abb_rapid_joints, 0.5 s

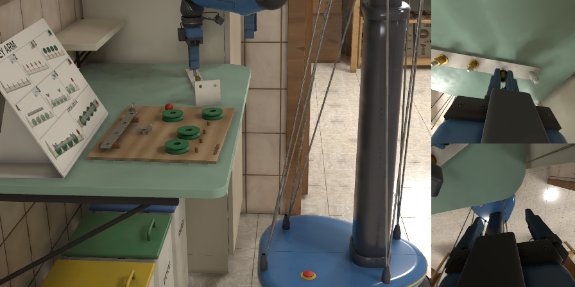R joints -11 -24 134 0 -110 14, 271 -177 130, 0 0 -100, -4 -100 0, 94. L joints -40 20 71 0 -91 54, 447 -88 46, 0 0 -100, 25 -97 0, 15. Torso joints 805. Base. Camera 176 1997 597, 9 -93 -36, -100 -9 -2
T_ROB_R: MoveAbsJ [-11.4,-24.4,133.8,0.1,-109.6,13.6], vmax, fine, tool0;
T_ROB_R: g_MoveTo 94.0;
T_ROB_L: MoveAbsJ [-39.6,19.8,71.2,0.1,-91.2,53.9], vmax, fine, tool0;
T_ROB_L: g_MoveTo 14.7;
Set_torso [804.9];
Set_base [0.0,0.0,0.0];

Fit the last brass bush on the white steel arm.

T_ROB_L: MoveAbsJ [-39.5,20.4,66.2,0.1,-86.7,53.9], vmax, fine, tool0;
T_ROB_L: g_MoveTo 9.4;
